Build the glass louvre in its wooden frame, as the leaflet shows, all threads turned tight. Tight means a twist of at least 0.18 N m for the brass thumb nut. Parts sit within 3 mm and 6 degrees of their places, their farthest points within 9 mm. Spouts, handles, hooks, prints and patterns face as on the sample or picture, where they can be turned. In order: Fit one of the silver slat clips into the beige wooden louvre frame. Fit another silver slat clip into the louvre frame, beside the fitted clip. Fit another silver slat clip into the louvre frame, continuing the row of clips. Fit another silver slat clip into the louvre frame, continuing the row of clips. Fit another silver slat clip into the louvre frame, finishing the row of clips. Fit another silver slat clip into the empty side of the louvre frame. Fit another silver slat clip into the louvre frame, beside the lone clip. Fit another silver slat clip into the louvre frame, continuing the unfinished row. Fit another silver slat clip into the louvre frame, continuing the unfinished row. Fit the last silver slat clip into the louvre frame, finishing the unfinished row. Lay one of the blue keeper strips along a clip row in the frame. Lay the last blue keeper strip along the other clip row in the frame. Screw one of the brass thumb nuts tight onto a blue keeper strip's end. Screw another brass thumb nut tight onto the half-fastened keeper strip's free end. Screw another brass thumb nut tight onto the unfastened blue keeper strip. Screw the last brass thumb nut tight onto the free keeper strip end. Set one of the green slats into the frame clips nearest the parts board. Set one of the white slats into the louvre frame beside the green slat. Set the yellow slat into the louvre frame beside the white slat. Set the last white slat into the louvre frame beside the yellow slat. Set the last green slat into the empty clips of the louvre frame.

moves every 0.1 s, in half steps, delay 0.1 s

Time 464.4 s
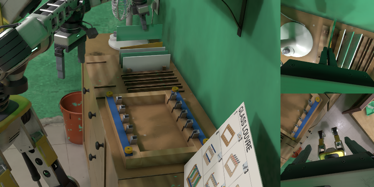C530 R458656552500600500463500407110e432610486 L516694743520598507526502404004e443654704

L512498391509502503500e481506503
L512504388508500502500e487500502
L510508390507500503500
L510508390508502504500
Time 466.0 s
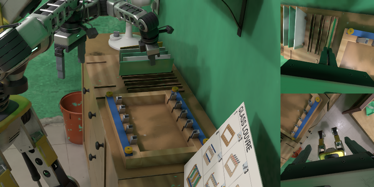C530 R458656552500600500463500407110e432610486 L525696651513593535523531408004e474649690

L510506392509500503500
L510504392509502503500e569476408
L508504396509502503500e559458401
L507502413508500502500e542454412
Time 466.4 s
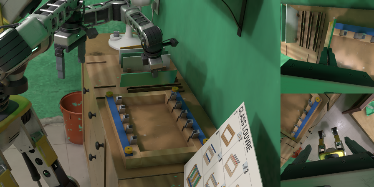C530 R458656552500600500463500407110e432610486 L527698629511591541522538410004e490646671

L504506442506500501500e526470435
L503506469e512478463
L501506490e503484486
L500504500e499490496
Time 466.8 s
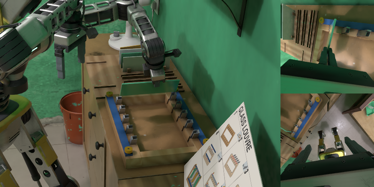C530 R458656552500600500463500407110e432610485 L528700615510589545522542412004e497639657

hold
hold
hold
hold
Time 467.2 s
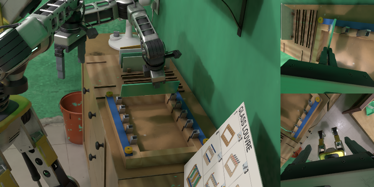C530 R458656552500600500463500407110e432610485 L528700615510589545522542412004e497638656

hold
L497500499
L494502502503500501500
L492506503
L495508503
L499508506
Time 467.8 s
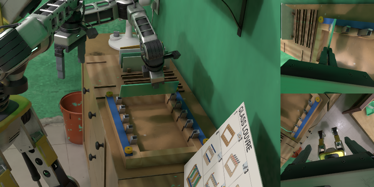C530 R458656552500600500463500407110e432610485 L527701615510588546522543412004e497638656

L499508506
L498508504
L498508504
L499510506
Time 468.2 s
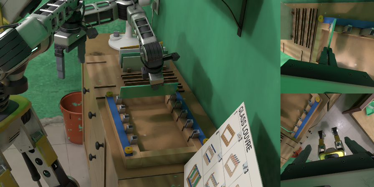C530 R458656552500600500463500407110e432610485 L527703616510588546522543412004e497639657

L499510506
L499510506
L497510507
L497510507
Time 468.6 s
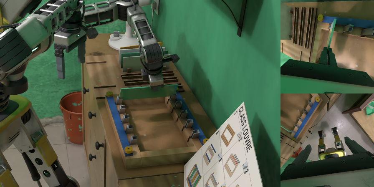C530 R458656552500600500463500407110e432610485 L527706617510588545522543412004e497640658

L497510507
L497510507
L497510507
L497510507
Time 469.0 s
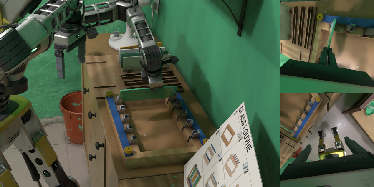C530 R458656552500600500463500407110e432610485 L526708618510589545522542412004e496641659

L497510507
L497510507
L497512507
L497512507
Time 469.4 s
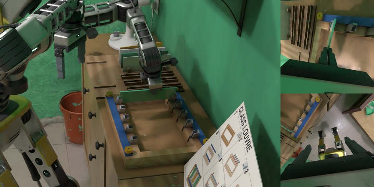C530 R458656552500600500463500407110e432610485 L526710619510589545522542412004e496642659

L497510507
L497510507
L497510507
L497510507
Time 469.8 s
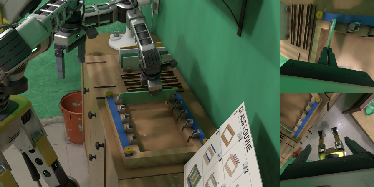C530 R458656552500600500463500407110e432610485 L526712620510588545522543412004e496643660

L497510507
L499510506
L498508504
L498506504
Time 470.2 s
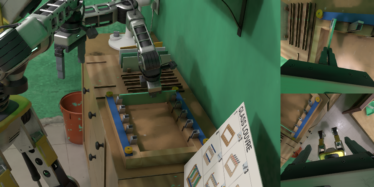C530 R458656552500600500463500407110e432610485 L526715621510589545522543412004e496644661

L498506504
L498506504
L499506503
L498506504
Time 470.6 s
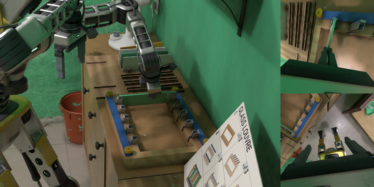C530 R458656552500600500463500407110e432610485 L525716622510589545522543412004e496645661

hold
hold
L500498500
hold
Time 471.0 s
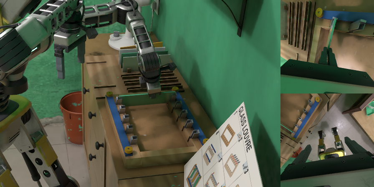C530 R458656552500600500463500407110e432610485 L525716622510588545522543412004e496645661

hold
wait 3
L501500502500502500510
hold
hold
